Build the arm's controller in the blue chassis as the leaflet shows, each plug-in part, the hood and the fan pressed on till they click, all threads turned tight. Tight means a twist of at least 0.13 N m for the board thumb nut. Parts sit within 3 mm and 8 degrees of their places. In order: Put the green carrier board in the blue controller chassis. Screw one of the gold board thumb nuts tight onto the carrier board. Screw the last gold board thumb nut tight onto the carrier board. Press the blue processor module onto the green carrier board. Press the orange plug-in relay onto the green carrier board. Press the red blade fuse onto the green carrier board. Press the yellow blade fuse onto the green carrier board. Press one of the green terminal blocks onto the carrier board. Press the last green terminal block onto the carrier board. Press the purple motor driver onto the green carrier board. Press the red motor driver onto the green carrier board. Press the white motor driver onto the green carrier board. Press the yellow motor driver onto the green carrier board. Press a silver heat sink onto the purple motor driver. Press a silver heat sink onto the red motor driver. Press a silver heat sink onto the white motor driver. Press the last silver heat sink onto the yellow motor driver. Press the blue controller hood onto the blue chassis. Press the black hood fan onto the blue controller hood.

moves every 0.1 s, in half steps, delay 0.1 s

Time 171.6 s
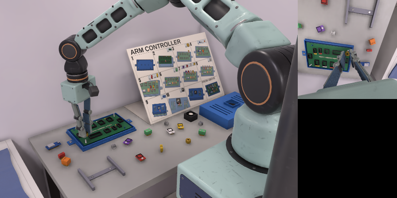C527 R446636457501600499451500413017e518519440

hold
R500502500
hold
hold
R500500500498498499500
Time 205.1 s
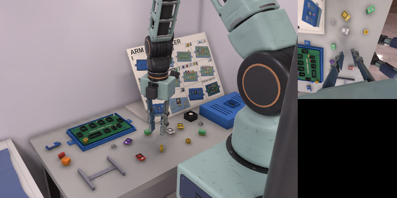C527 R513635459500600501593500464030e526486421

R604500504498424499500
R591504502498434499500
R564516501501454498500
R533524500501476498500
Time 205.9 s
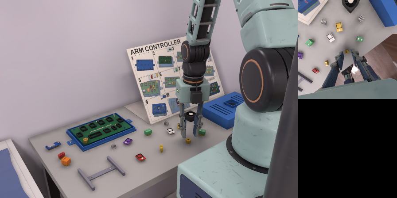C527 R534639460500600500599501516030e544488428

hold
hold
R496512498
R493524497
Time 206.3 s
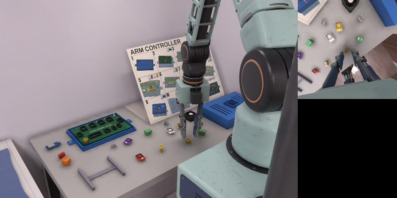C527 R533640460500600500599500515030e543489429

R495524497
R498518499
R500510500
hold
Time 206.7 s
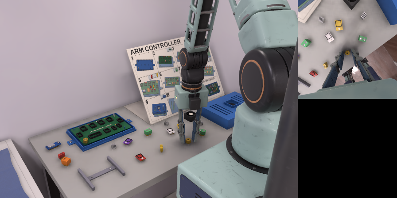C527 R533645460500600500599500515030e542492431

hold
R500500500500500500469
hold
hold
hold
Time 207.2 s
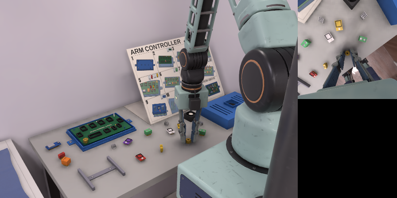C527 R533645460500600500599500515017e542492431

hold
hold
hold
hold
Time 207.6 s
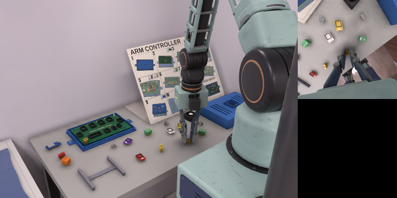C527 R533645460500600500599500515016e542492431

R500474500
R495450502500496500500
R466444517501476498500
R435454536501452498500
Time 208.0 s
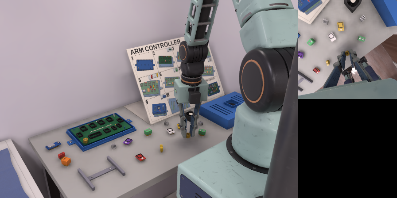C527 R530636461500600500597500523016e542486426

R408470552500434500500
R398488559500424500500
R391496564500420500500
R391498564500420500500
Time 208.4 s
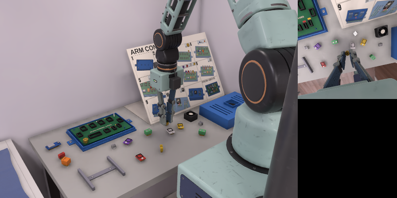C527 R508632473500600499571500571016e537491430

R393498565502420501500
R395498566502420501500
R397498567502420501500
R398498570502420501500
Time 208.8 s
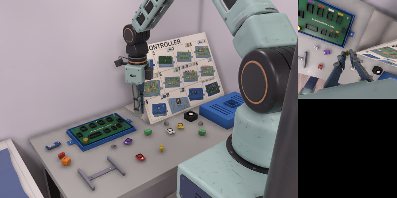C527 R485631487501600499517501599016e531505438

R406500567501426503500
R417504561502434501500
R442514544502454501500
R466524526504474502500
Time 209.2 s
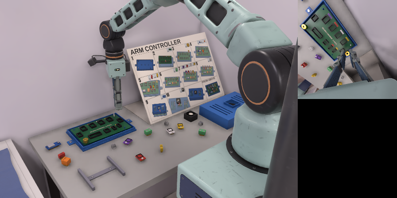C527 R467633500501600498470502595016e522524444

R485520513504488502500
R496510505
R497504501
hold
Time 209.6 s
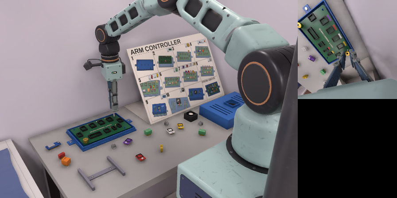C527 R465636501500600500465500594016e520528444

R500502500
hold
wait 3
R499504502497500501500
R499510502
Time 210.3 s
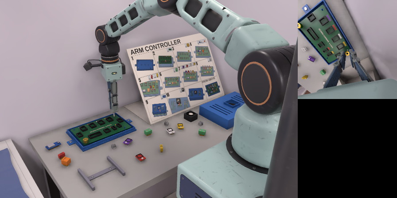C527 R465636501500600500465500594016e520528444

R499512502
R498508499
R498506499
R500508500
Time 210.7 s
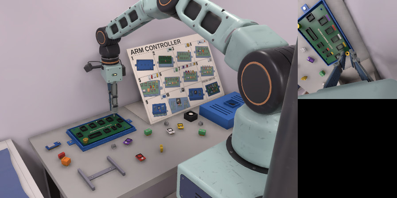C527 R465638501500600499465501594016e520530445

R500510500
R500510500
R500508500
R500506500
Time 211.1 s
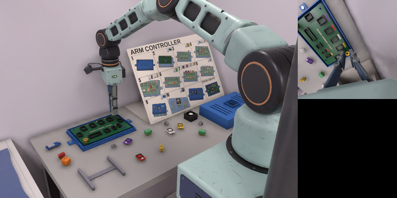C527 R465640502500600499465501594016e519532445

hold
hold
R501504498500540500500
R501504498500582500500
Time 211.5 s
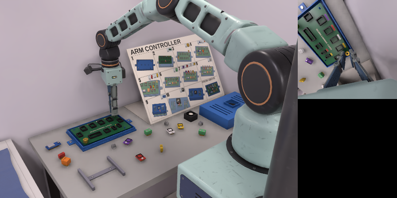C527 R465640502500600499468501595016e519531445

R501504498500600500500
R501504498498600499500
R500504500498598499500e492500494
R501504498500600500500
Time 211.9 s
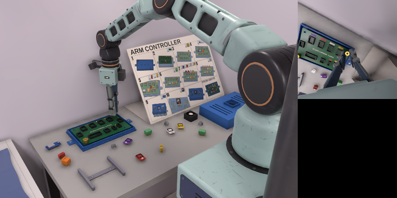C527 R465640502500600499539501592016e516530443

R501504498500598500500
R498504499498600499500
R498504499498600499500
R498504499498600499500
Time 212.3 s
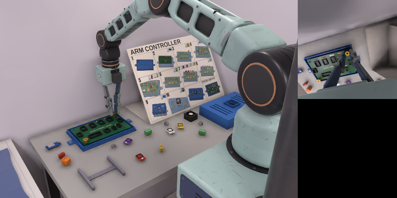C527 R465640502500600499591501541016e512529441

R498502499500600500500
R498502499500598500500
R498502499500598500500
R498502499500598500500
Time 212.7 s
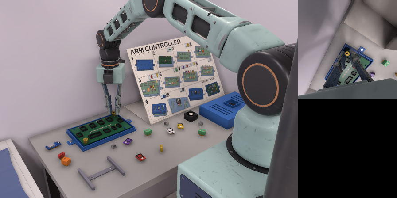C527 R465641502500600499595500468016e509528438

R498502499500598500500
R498502499498598499500
R498502499498600499500
R498502499500592500500
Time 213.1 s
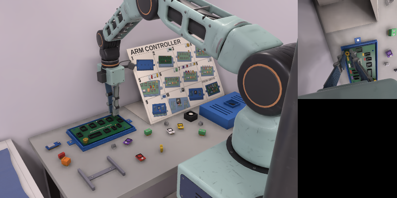C527 R465641502500600499548499412016e505529436

R498502499500558500500
hold
hold
hold
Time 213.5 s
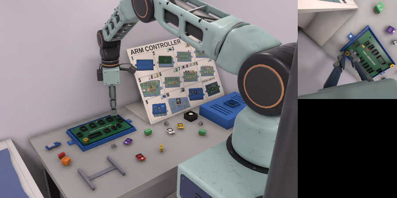C527 R465641502500600499515499401016e504529435

R498502499500500500510
hold
hold
hold
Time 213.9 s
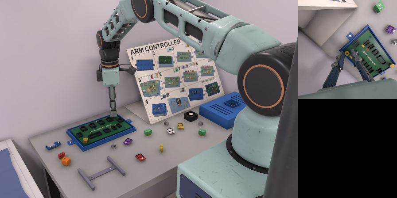C527 R465641501500600499515499401026e503529435

R502500501500492500500
R502502501500482500500
R502502501500458500500
R500502500500424500500
